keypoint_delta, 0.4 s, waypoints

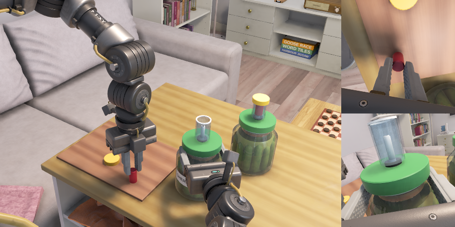R 86 559 734, -19 -1 98, 98 0 19, 83. L -80 626 747, 0 100 0, 86 0 51, 19. Camera 1429, 1 53 85, 100 -2 0

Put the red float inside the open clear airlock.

R501502501510500501491500497 L524353500497501497504501502
